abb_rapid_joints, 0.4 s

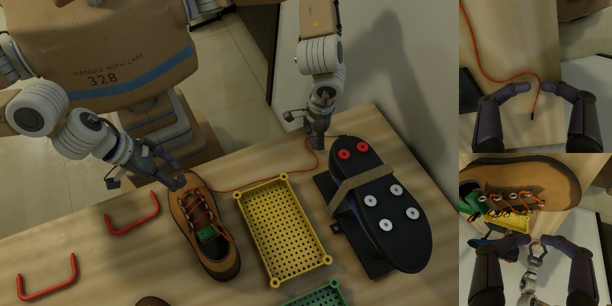R joints 124 13 -94 87 -56 20 -9, 469 29 147, 20 55 -81, -97 -3 -26, 13, tips 0 -15 130, 0 15 131. L joints 128 40 -127 85 -76 25 117, 454 386 10, 0 0 -100, -97 22 0, 13, tips 0 15 130, 0 -15 130. Torso joints 300. Base. Camera 802 29 794, -45 15 -88, 42 91 -5
T_ROB_R: MoveAbsJ [123.7,12.8,-93.8,86.5,-55.9,20.2,-8.9], vmax, fine, tool0;
T_ROB_R: g_MoveTo 12.6;
T_ROB_R: Set_thumb [0.0,-14.5,130.3];
T_ROB_R: Set_index [0.0,14.6,131.1];
T_ROB_L: MoveAbsJ [128.1,40.3,-127.3,85.2,-76.4,24.7,117.1], vmax, fine, tool0;
T_ROB_L: g_MoveTo 13.4;
T_ROB_L: Set_thumb [0.0,15.5,130.2];
T_ROB_L: Set_index [0.0,-14.5,130.4];
Set_torso [300.3];
Set_base [0.0,0.0,0.0];

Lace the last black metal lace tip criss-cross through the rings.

T_ROB_R: MoveAbsJ [123.7,12.7,-93.8,86.5,-55.9,20.2,-8.9], vmax, fine, tool0;
T_ROB_R: g_MoveTo 13.0;
T_ROB_R: Set_index [0.0,14.8,131.1];
T_ROB_L: MoveAbsJ [129.1,39.3,-130.1,77.8,-77.8,27.8,108.3], vmax, fine, tool0;
T_ROB_L: g_MoveTo 13.3;
T_ROB_L: Set_thumb [0.0,15.0,129.4];
T_ROB_L: Set_index [0.0,-14.7,130.4];
